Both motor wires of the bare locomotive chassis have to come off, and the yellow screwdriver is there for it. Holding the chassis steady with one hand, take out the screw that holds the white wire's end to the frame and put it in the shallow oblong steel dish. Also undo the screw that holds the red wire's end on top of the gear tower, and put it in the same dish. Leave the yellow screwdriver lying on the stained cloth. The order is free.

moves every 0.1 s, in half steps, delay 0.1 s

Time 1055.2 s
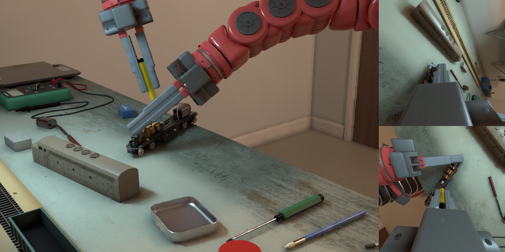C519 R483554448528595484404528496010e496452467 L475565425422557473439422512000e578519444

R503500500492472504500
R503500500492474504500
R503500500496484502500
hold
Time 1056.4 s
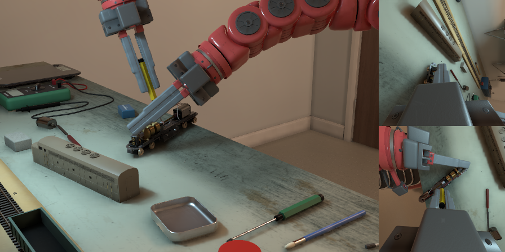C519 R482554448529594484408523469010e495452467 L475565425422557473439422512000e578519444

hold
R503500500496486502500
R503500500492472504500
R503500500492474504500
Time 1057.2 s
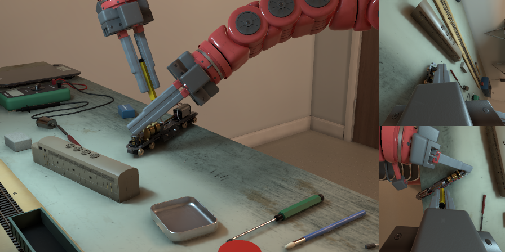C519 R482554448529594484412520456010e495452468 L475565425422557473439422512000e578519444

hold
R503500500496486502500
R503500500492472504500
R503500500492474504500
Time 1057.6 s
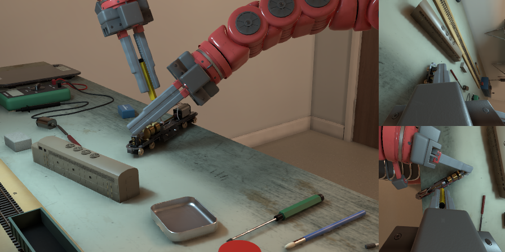C519 R482554448529594484414519453010e494452468 L475565425422557473439422512000e578519444

hold
R503500500499494502500
hold
hold
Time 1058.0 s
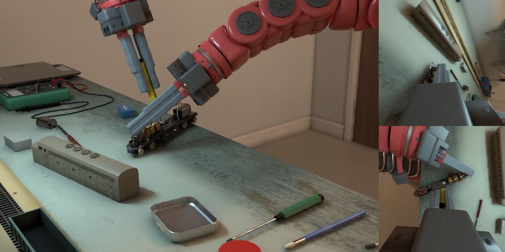C519 R482554448529594484419516444010e494452468 L475565425422557473439422512000e578519444

R503500500496484502500
R503500500492472504500
R503500500492474504500
hold
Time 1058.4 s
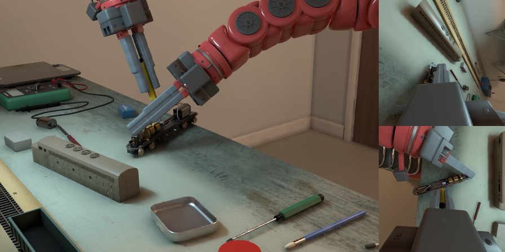C519 R482554448530594484424513437010e494452468 L475565425422557473439422512000e578519444

hold
hold
hold
R503500500496486502500
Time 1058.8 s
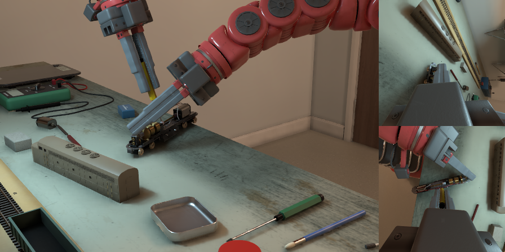C519 R482554448530594484427512433010e494452468 L475565425422557473439422512000e578519444

R503500500492472504500
R503500500493474505500
hold
R503500500499494502500
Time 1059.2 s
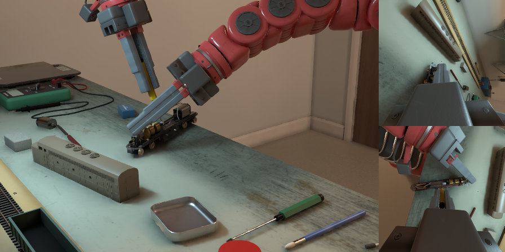C519 R482554448530594485435508425010e494452468 L475565425422557473439422512000e578519444

hold
hold
hold
R503500500496486502500
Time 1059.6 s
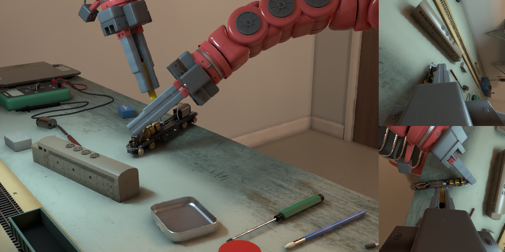C519 R482554448530594485436508424010e494451468 L475565425422557473439422512000e578519444

R503500500492474504500
R503500500492474504500
hold
hold
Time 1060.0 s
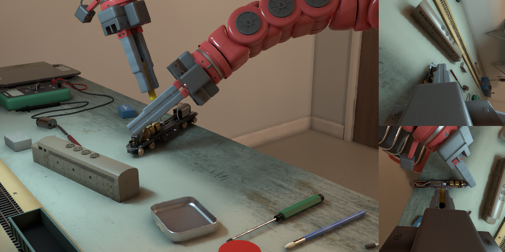C519 R482554448530594485445504417010e493452468 L475565425422557473439422512000e578519444

hold
hold
R503500500496484502500
R502500501492472504500
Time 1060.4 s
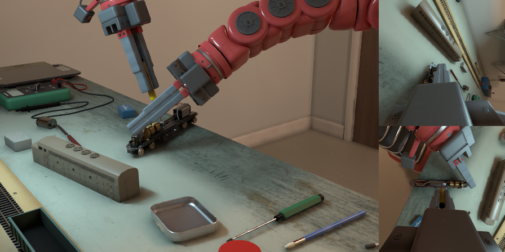C519 R482554448530594485446503416010e493452468 L475565425422557473439422512000e578519444

R503500500493474505500
R503500502495484503500
hold
hold
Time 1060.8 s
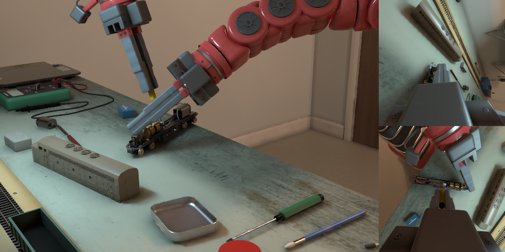C519 R482554448530594485457499410010e493451468 L475565425422557473439422512000e578519444

R503500500
hold
hold
R504500498498486503500
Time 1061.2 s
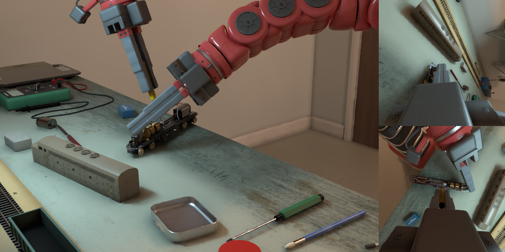C519 R482554448530594484458498409010e493451468 L475565425422557473439422512000e578519444

R504500498493474505500
R504500498493474505500
hold
hold
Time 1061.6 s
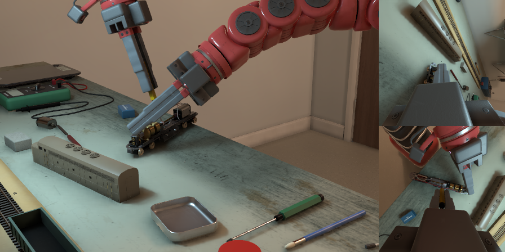C519 R482554448530594485469495405010e493451468 L475565425422557473439422512000e578519444

hold
hold
hold
hold
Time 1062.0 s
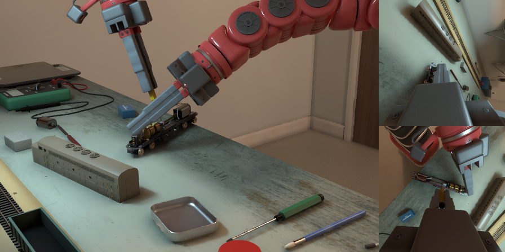C519 R482554448529594485470494405010e493451468 L475565425422557473439422512000e578519444

hold
hold
R503500500496484502500
R503500500492472504500
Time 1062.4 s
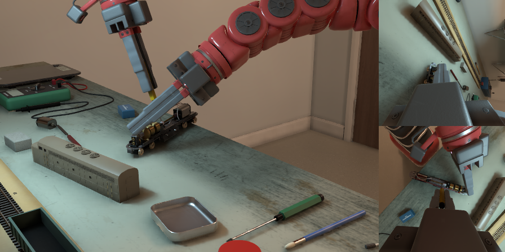C519 R482554448529594485470494405010e493451468 L475565425422557473439422512000e578519444

R504500501492474504500
hold
hold
hold
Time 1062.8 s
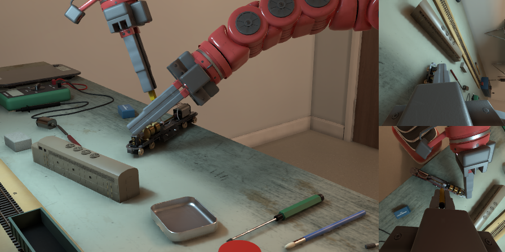C519 R482554448529594485483490402010e493451468 L475565425422557473439422512000e578519444

hold
R503500500497486500500
R503500500493476502500
R503500500493476502500
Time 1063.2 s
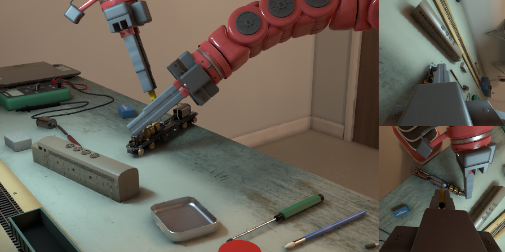C519 R482554448530594485486489402010e493451468 L475565425422557473439422512000e578519444

hold
hold
hold
hold
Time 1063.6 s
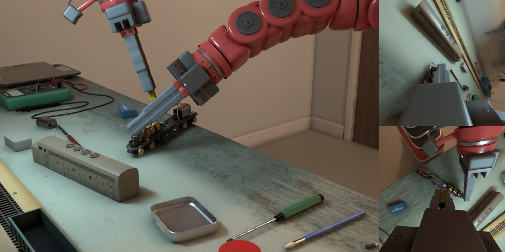C519 R482554448530594485495486401010e493451468 L475565425422557473439422512000e578519444

hold
R500498500
R499494502
R496492502
hold
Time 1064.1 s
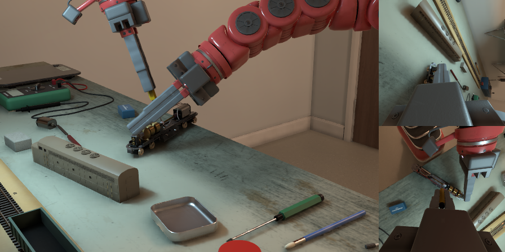C519 R482554448531594485495486401010e493451468 L475565425422557473439422512000e579519444

hold
hold
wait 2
R503496500514540495500
R503496500526578490500
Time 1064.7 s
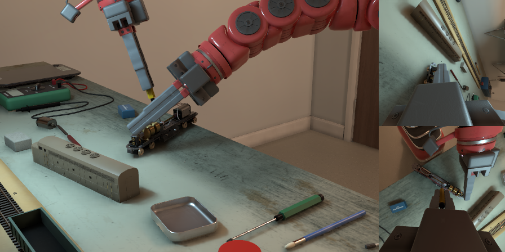C519 R482554448530594485495486401010e492451468 L475565425422557473439422512000e578519444

R504496498535608484500
R501498498538618481500e510512487
R500498500539622480500
R501498498540622481500
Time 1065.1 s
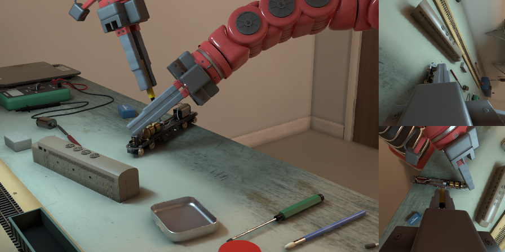C519 R482553448530594485447503415010e493451468 L475565425422557473439422512000e578519444

R503498500540622481500
R503498500540622481500
R503498500540624481500
R500498500540624481500
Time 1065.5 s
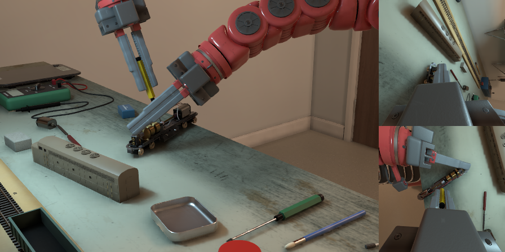C519 R482554448530594485408525471010e495453466 L475565425422557473439422512000e578519444

R501498498540624481500e517520485
R502498501538616481500
R504498501528584487500
hold
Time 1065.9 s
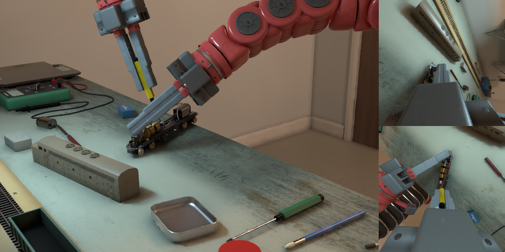C519 R481554448530594485415534541010e497455465 L475565425422557473439422512000e579519444

R503496500507520498500
R503498500
R503498500500502500500
hold
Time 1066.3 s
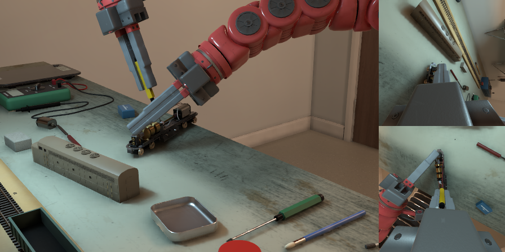C519 R481554448530594486427533560010e498456464 L475565425422557473439422512000e578519444

hold
R502496501499500502500
hold
hold
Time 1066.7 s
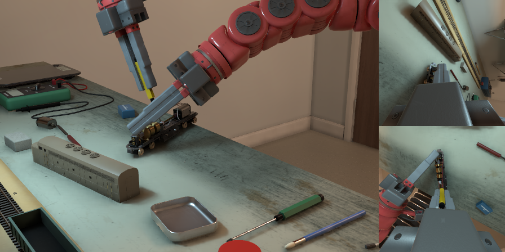C519 R481554448530594485427533560010e498456465 L475565425422557473439422512000e579519444

R504498501500500503500
hold
hold
R503498502499500502500
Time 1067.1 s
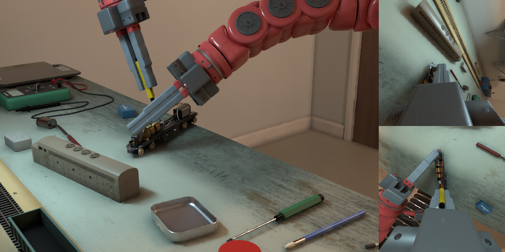C519 R482554448529594485427532560010e498455465 L475565425422557473439422512000e579519444

hold
hold
hold
hold
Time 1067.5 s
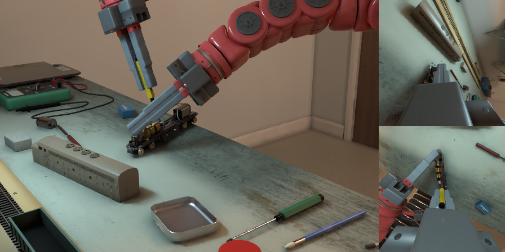C519 R482554448528595484427532560010e498454466 L475565425422557473439422512000e579519444

R507496498499494502500
R507498498496488502500
R508498496495482503500
R504498498495480503500
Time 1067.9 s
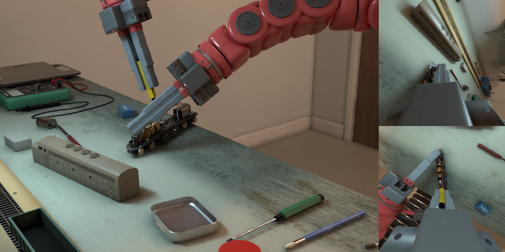C519 R482554448529595484424532557010e498454466 L475565425422557473439422512000e578519444

R504498498495480503500
R501498498495482503500
R501500498495484503500
R501500498496488502500
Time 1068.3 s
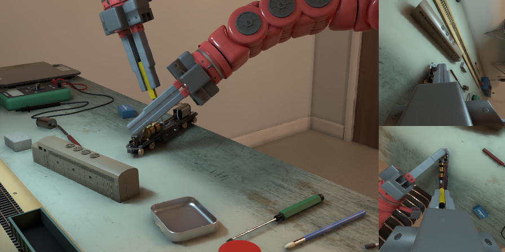C519 R483554448529595485418532547010e498453466 L475565425422557473439422512000e579519444

R503498500496492502500
hold
hold
hold
